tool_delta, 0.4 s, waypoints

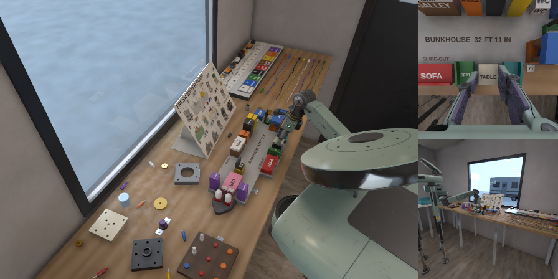R 323 936 1000, -21 97 11, 45 -1 89, 39. Base. Camera 1814, 0 69 73, 100 0 0

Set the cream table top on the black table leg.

R500500500500500500515 B500500500
